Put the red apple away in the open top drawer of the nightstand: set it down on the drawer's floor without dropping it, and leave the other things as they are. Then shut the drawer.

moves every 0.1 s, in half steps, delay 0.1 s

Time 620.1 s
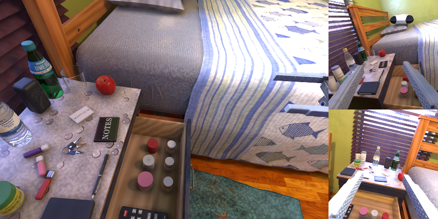C548 R567556317401507509508488599080e597498237 L497564221480507598597516519080e587496169

hold
R490504504499500499500
R477510511499502496500
R457518522497504491500
R439526535496506487500
R425532543493506484500
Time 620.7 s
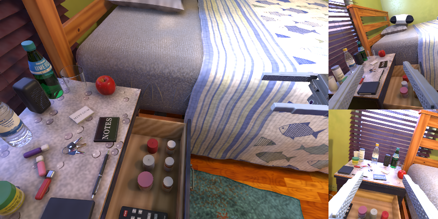C548 R556560323402514511510490599080e600497236 L497564221480507598597516519080e587496169

R413538549493508482500
R408540552493510482500
R408540552493510482500
R408540552493508482500
R408540552494508480500
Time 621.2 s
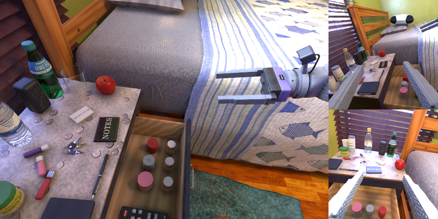C548 R534570335406529516515494599080e606494245 L497564221479507598597516519080e587496169

R409538553494510480500
R409538553493510482500
R408540552493508482500
R408540552492508480500
R408540552493510479500
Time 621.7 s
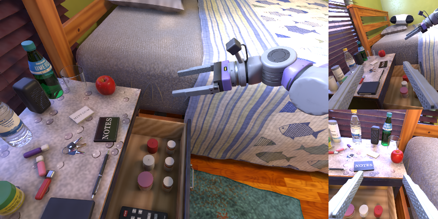C548 R508581350415548520522498598080e600495261 L497564221479507598597516519080e587496169

R408538552494510480500
R408538552493508482500
R411540552493508482500
R411540552493508482500
R409538550493508482500
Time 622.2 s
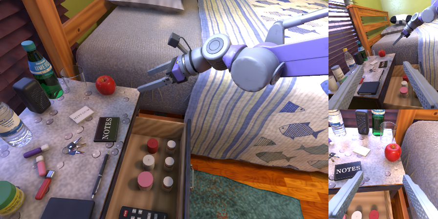C548 R483592363426563522529500596080e586502277 L497564221479507598597516519080e587496169

R411538549493508482500
R411538549494508483500
R419534546494508483500
R430530541494508486500
R447522529496506490500
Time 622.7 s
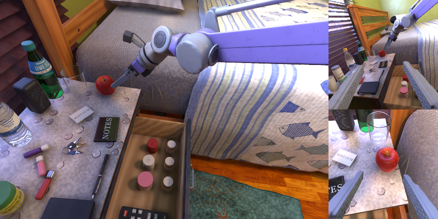C548 R463600374437574523535500594080e571518291 L497564221479507598597516519080e587496169

R465516518499504493500
R482508510
hold
hold
R500502500500500500500
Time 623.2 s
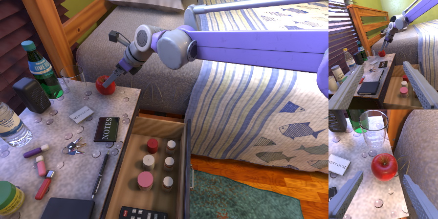C548 R458602377440576523536500593080e567523294 L497564221480507598597516519080e587496169

R490514504
R482528510
R474540514
R470546515
R466546514
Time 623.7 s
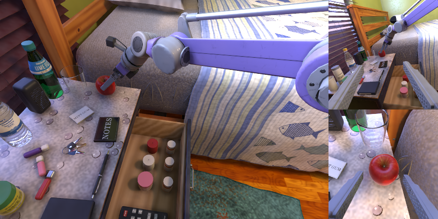C548 R452611380440577523536500593080e563531297 L497564221480507598597516519080e587496169

R467542512
R473534510
R479526507
R487514504
hold
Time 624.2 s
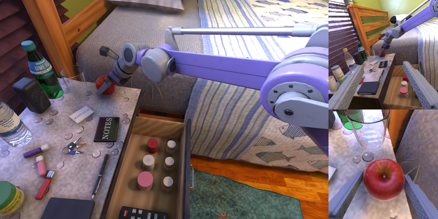C548 R447618382440577523536500593080e558541301 L497564221480507598597516519080e587496169

R501500501
R503500500500500500460
R500500500500500500460
R500500500500500500460
R500500500500500500490
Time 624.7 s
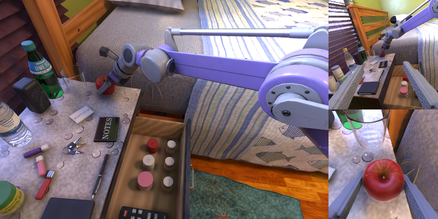C548 R447618382440577523536500593071e558541301 L497564221480507598597516519080e587496169

R500500500500500500490
R500500500500500500490
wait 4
R506486494
R514470486
R526452478
R537442469
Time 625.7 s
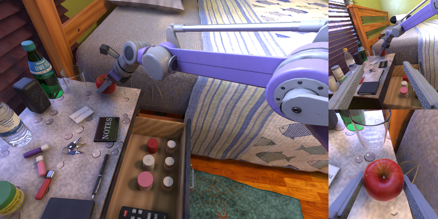C548 R450613380440577523536500593071e561534298 L497564221480507598597516519080e587496169

R561452462500496500500
R581474460499490499500
R594502461499486499500
R598522465500486497500
R601530465499486496500
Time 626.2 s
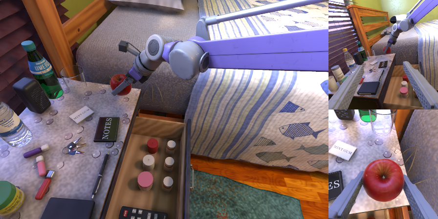C548 R471609370439577519528500596071e572516290 L497564221480507598597516519080e587496169

R602532467497486497500
R601534468499486499500
R596538467500484497500
R584552462499484496500
R564570459499486499500
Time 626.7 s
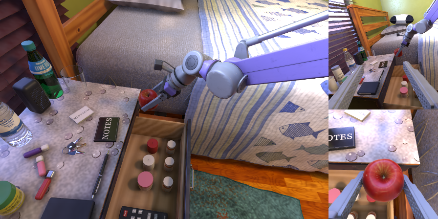C548 R496619360438578510515500599071e579510287 L497564221480507598597516519080e587496169

R529586461500490500500
R493594465500496500500
R466594469499498501500
R456592473500500503500
R451590473
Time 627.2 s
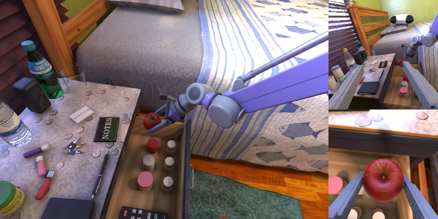C548 R493645351436577507511500599071e570522295 L497564221480507598597516519080e587496169

R449588474500500503500
R451588476
R453588478500500503500
R458584483
R462578487
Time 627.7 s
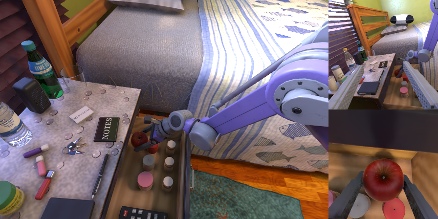C548 R481667345435576507511500599071e557542300 L497564221479507598597516519080e587496169

R468570493
R472562497
R479546498
R487528498
R494512500
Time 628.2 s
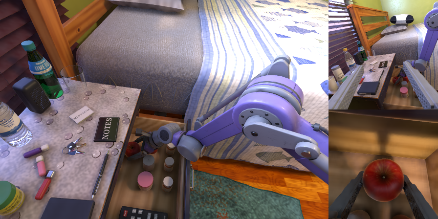C548 R474682344435576507511500599071e552556302 L497564221480507598597516519080e587496169

hold
hold
hold
R500502500
R500506500
R500508500
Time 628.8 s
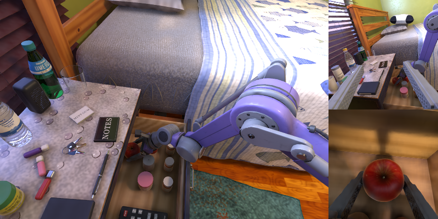C548 R474683344435576507511500599071e552557302 L497564221480507598597516519080e587496169

R500508500
R501510499
R501510499
R500498500
R500498500
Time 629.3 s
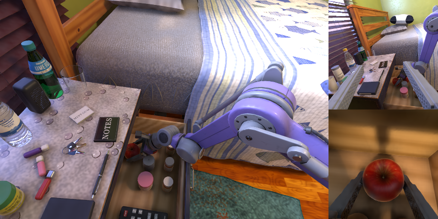C548 R474684344435576507511500599071e552558302 L497564221480507598597516519080e587496169

hold
hold
hold
hold
R500500500500500500510
hold
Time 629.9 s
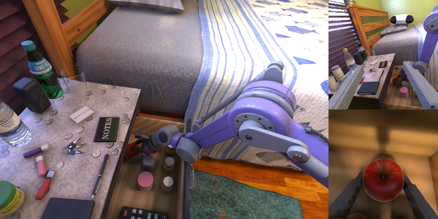C548 R474684344435576507511500599073e552558302 L497564221480507598597516519080e587496169

hold
hold
R503496500
R513484499
R525472497
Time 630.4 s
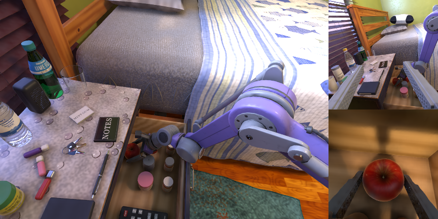C548 R475682344435576507511500599080e552556302 L497564221480507598597516519080e587496169

R535460496
R541450496
R548438495
R557432495500498500500
R571432495500494494500
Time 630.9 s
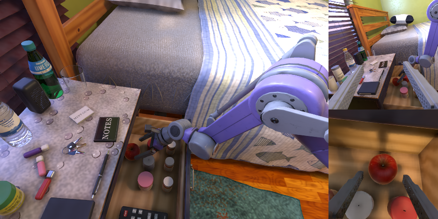C548 R489666343435576507510500599080e558541301 L497564221480507598597516519080e587496169

R582436498501490490460
R589442499500488489460
R591444501500488489460
R593446501499490487460
R593448501499488487460
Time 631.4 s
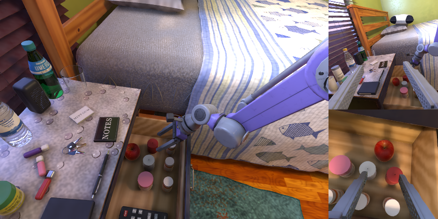C548 R510652343442582501501499600049e571522298 L497564221480507598597516519080e587496169

R595450502500488489460
R598456502500488489465
R602472501500490489500
R599488501499492490500
R588506501
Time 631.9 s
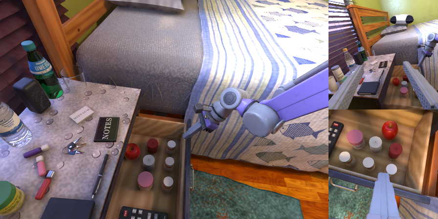C548 R539643343451587496491500600000e583512294 L497564221480507598597516519080e587496169

R569516502
R547518502
R528512500
R513506499
R503502500500498500500
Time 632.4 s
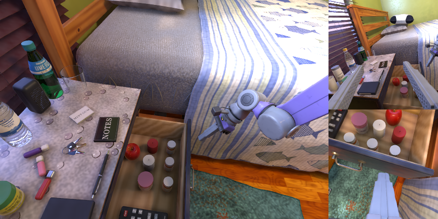C548 R548646343451587496491500600000e585513299 L497564221480507598597516519080e587496169

hold
hold
R497516500
R493532501
R487542501
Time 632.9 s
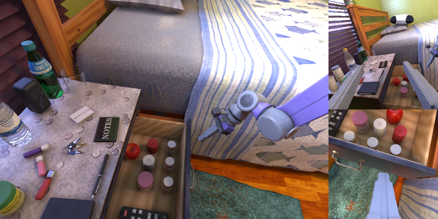C548 R548649343451587495490500600000e584516302 L497564221480507598597516519080e587496169

R482544501
R473532504
R466516505
R462506504
R456502504
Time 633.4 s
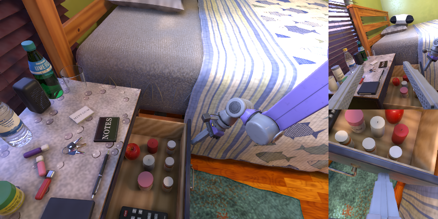C548 R539656344451587495490500600000e579522305 L497564221480507598597516519080e587496169

R441502505499500504500
R428502507500500508500
R416502509499500510500
R408500509499500510500
R402500512499500510500
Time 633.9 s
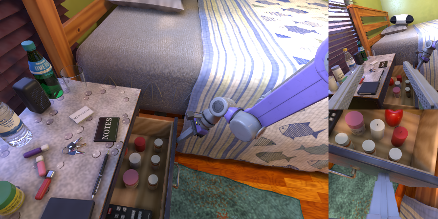C548 R521656346446584495490500600000e573525304 L497564221479507598597516519080e587496169

R404500511500500511500
R405500512500500511500
R405500512499500510500
R405500512499500510500
R409502511501500510500
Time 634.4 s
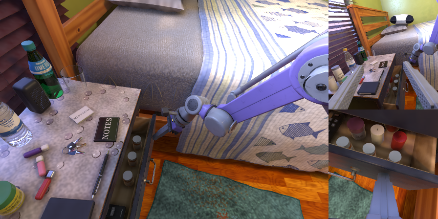C548 R493656349438579494490500599000e566532303 L497564221479507598597516519080e587496169

R421502508500500508500
R433500507499500507500
R453500504500500506500
R470500504
R484500501500500503500
